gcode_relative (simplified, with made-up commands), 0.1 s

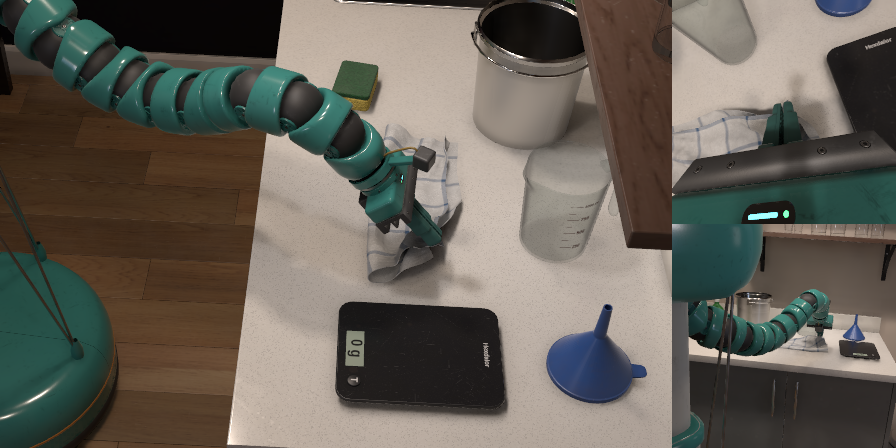R 335 -932 975, 41 -50 -77, -77 -64 0, 2. Camera -555 -1633 2078, 51 51 -70, 73 -68 4

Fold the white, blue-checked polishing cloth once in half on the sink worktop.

G91 G1 X0.0 Y0.7 Z2.3 A0.0 B0.0 C0.0 S2.5
